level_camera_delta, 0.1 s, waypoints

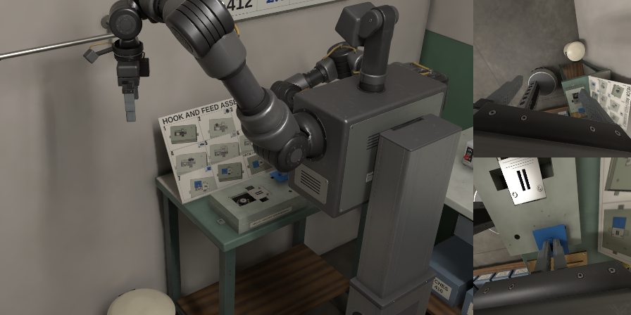R 176 1083 1715, 0 100 0, -58 0 81, 7. L -237 622 1269, 0 100 0, -9 0 100, 110. Base. Camera 1169, 1 52 86, 100 -2 0

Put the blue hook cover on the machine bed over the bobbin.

R475499478500499500498 L500500499 B500500500
